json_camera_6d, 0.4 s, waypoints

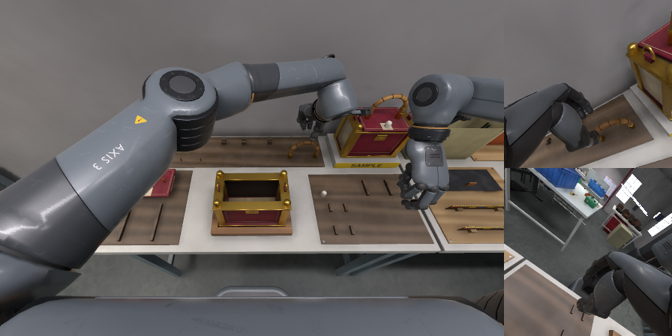R 371 57 492, 0 58 82, 0 82 -58, 32, tips 16 23 124, 26 71 124, 6 71 125, -13 40 66. L 191 -121 682, 0 58 81, 15 80 -57, 34, tips 17 -21 123, 26 -72 125, 6 -72 125, -13 -41 67. Base. Head 0 55. Camera 1404, 0 -57 -82
{"right": {"position": [0.371, 0.057, 0.492], "rotation": [1.000, -0.003, 0.004, 0.004, 0.818, -0.575], "gripper": 0.032, "thumb": [0.016, 0.023, 0.124], "index": [0.026, 0.071, 0.124], "middle": [0.006, 0.071, 0.125], "ring": [-0.013, 0.040, 0.066]}, "left": {"position": [0.191, -0.121, 0.682], "rotation": [0.988, -0.123, 0.093, 0.154, 0.804, -0.574], "gripper": 0.034, "thumb": [0.017, -0.021, 0.123], "index": [0.026, -0.072, 0.125], "middle": [0.006, -0.072, 0.125], "ring": [-0.013, -0.041, 0.067]}, "base": [0.000, 0.000, 0.000], "head": [-0.001, 0.960]}

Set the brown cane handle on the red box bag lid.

{"right": {"position": [0.371, 0.056, 0.491], "rotation": [1.000, 0.005, 0.002, -0.003, 0.816, -0.578], "gripper": 0.033, "thumb": [0.016, 0.022, 0.124], "index": [0.026, 0.071, 0.124], "middle": [0.006, 0.072, 0.125], "ring": [-0.013, 0.041, 0.066]}, "left": {"position": [0.199, -0.110, 0.712], "rotation": [1.000, -0.010, 0.004, 0.011, 0.818, -0.575], "gripper": 0.035, "thumb": [0.017, -0.022, 0.123], "index": [0.026, -0.072, 0.125], "middle": [0.006, -0.073, 0.124], "ring": [-0.013, -0.041, 0.066]}, "base": [0.000, 0.000, 0.000], "head": [0.001, 0.960]}
